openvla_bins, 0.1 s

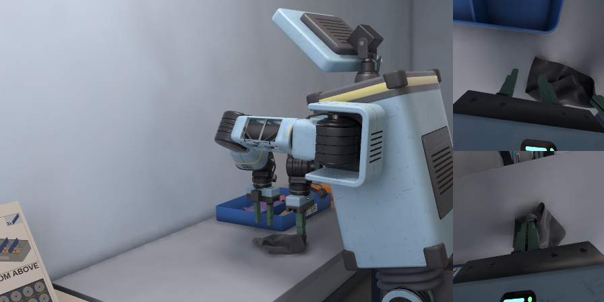R 236 253 1529, 5 99 13, -55 14 -82, 2. L 129 239 1664, 5 99 15, 72 6 -69, 42. Base. Camera 534, -5 -99 -14

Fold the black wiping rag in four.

130 127 126 128 119 127 4 138 130 128 128 133 129 98 128 128 128
